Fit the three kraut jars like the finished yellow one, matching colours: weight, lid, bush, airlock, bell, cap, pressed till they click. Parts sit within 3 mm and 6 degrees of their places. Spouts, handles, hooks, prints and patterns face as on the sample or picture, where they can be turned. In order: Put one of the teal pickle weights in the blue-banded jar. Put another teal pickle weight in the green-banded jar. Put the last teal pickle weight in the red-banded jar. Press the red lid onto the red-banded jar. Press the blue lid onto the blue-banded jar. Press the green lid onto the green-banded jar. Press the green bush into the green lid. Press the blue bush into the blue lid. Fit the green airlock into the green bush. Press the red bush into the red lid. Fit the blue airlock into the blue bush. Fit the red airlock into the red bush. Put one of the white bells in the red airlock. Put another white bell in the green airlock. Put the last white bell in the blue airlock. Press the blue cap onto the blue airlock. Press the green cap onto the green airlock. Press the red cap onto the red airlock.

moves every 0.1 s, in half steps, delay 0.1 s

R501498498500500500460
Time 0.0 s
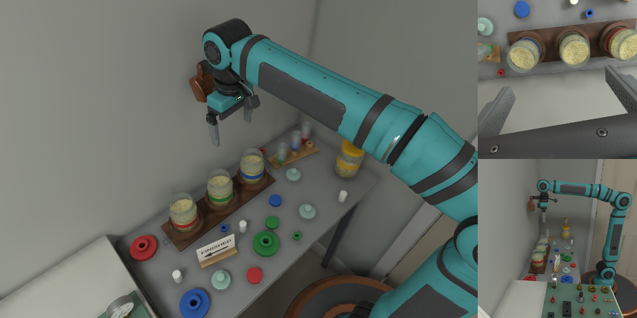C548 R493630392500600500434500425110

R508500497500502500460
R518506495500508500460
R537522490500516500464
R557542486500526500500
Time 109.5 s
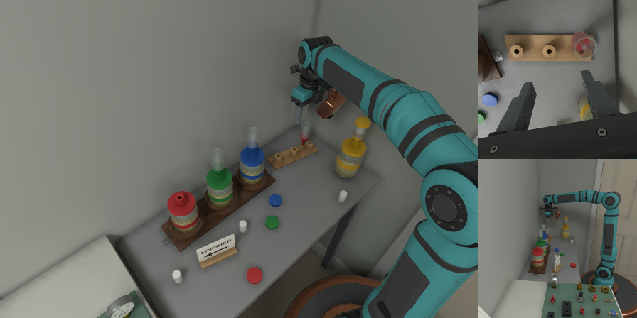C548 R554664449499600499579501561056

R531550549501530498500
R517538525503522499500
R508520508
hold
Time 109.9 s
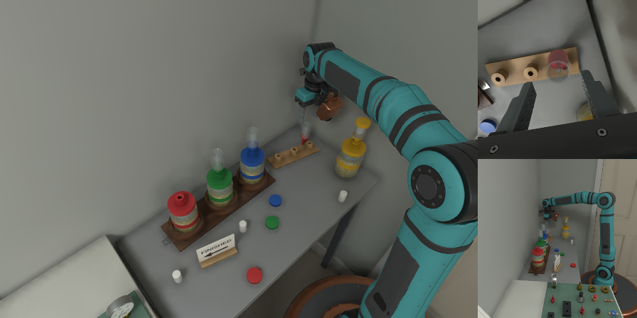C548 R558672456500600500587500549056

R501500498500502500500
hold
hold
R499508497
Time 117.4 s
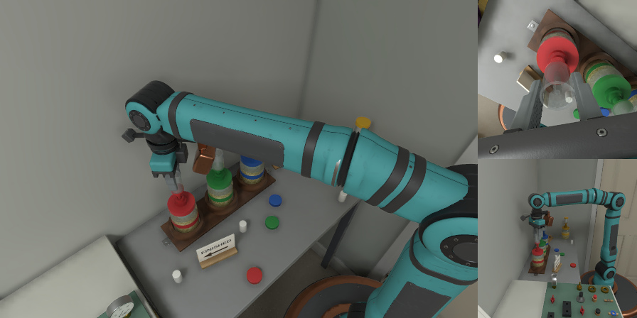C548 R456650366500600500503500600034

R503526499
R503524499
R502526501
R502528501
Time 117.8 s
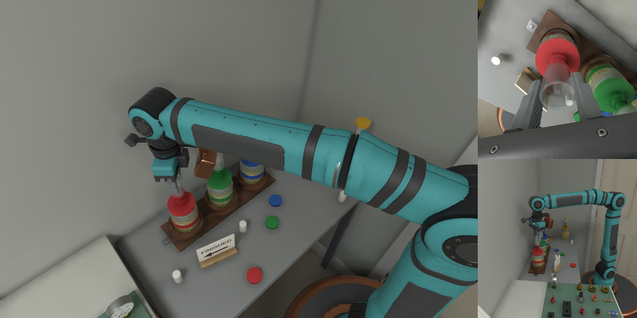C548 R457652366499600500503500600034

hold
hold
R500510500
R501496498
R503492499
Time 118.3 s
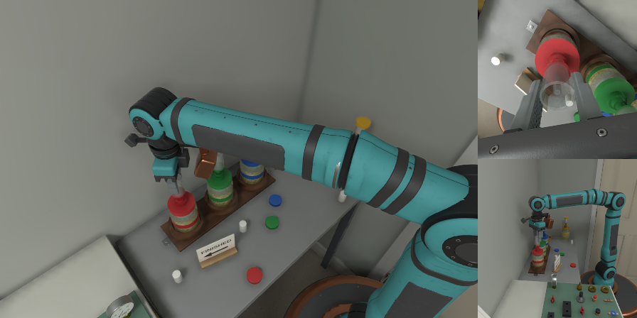C548 R457652366500600500503500600034

R503492499
hold
hold
R503496499500500500518
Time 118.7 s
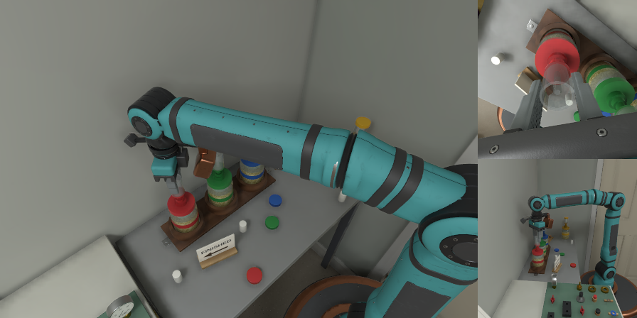C548 R456652366500600500503500600034

hold
R503498499
hold
hold
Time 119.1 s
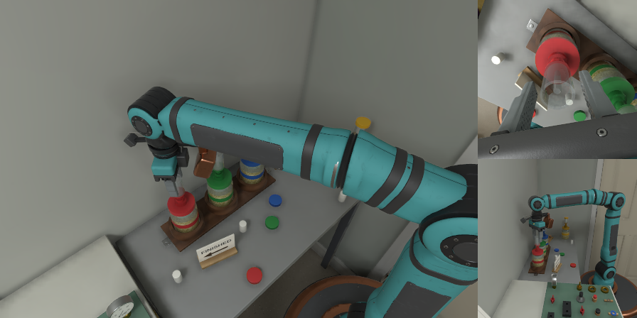C548 R457652366500600500503500600052

hold
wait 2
R503484499
R503470499
R503452499
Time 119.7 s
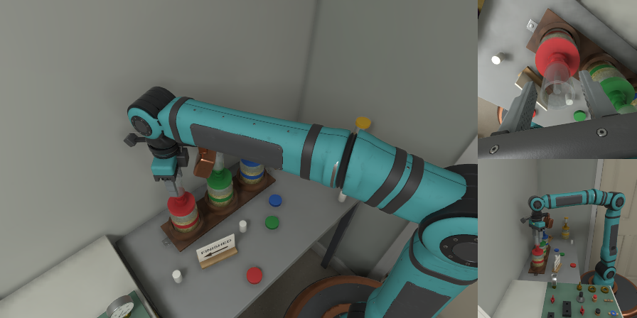C548 R457650366500600500503500600052

R502444495500498500500
R502450477
R499464454500496500500
R497488422500496500500
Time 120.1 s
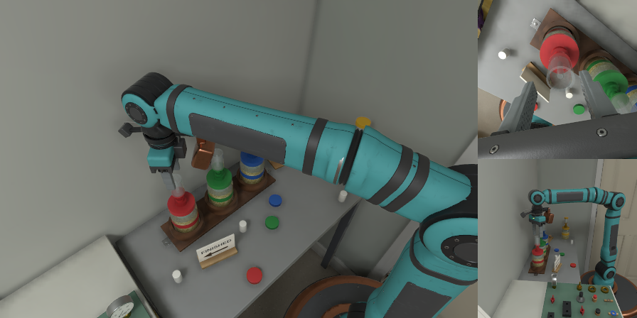C548 R456642363500600500502500600052

R497506398500494500500
R496526385500494500500
R497538383499492502500
R497560392
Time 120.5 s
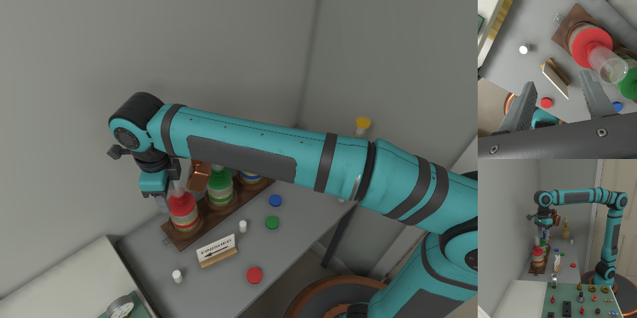C548 R455645344500600501498499600052

R498578405499494502490
R500596426
R501608444498496499500
R502618461498496499500
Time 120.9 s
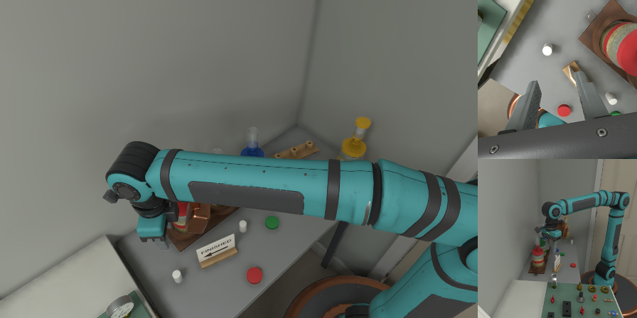C548 R455661330500600501495499600042

R500622474
R502618486
R503610493
R503586499
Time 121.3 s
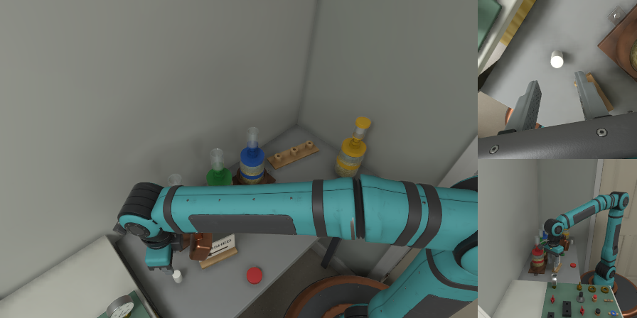C548 R455683326501600500494500600042

R502558501
R502528501
hold
hold
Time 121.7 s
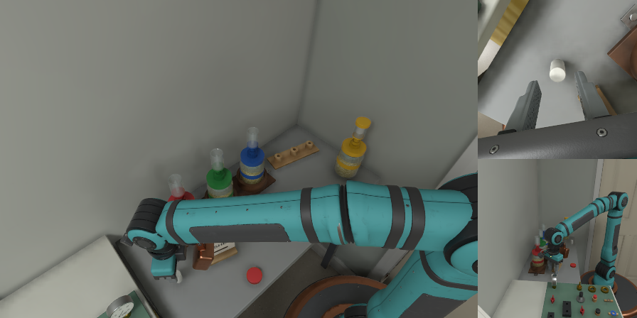C548 R455691326500600500494500600042

hold
R503512499
R503526499
R502536501
R502532501
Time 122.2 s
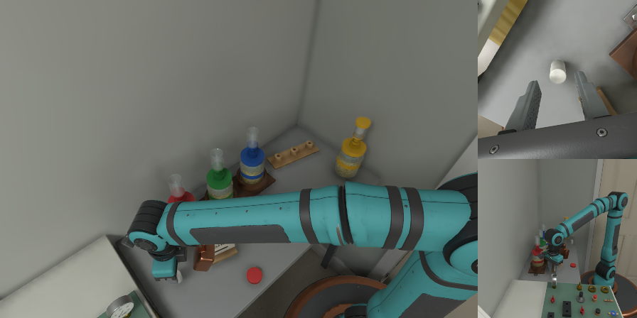C548 R455694326501600500494500600042

hold
R504508500
hold
R502498501499500502497
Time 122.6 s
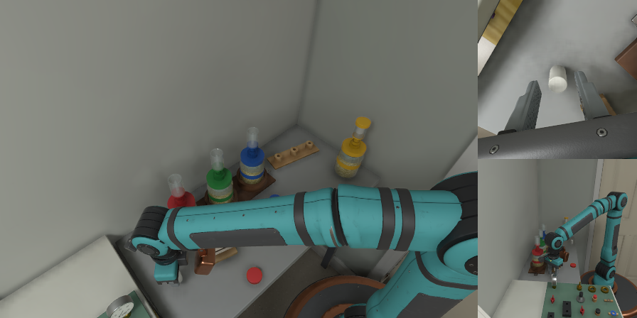C548 R455697326500600500494500600042

hold
hold
hold
hold
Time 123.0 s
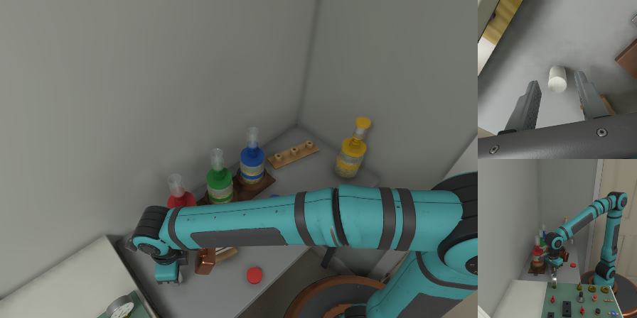C548 R455697326500600500494500600040

R503496499500500500497
hold
R503498499500500500497
R502498501
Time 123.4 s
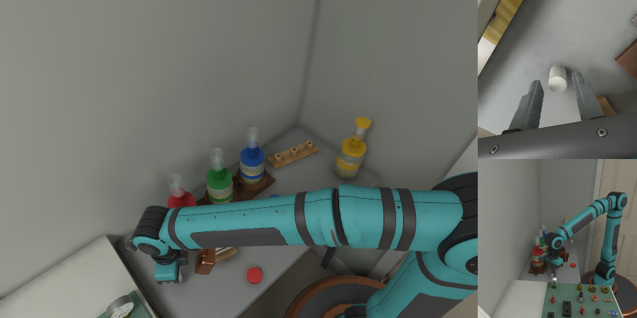C548 R455697326500600500494500600033

R502498501500500500497
hold
R503498499500500500497
hold
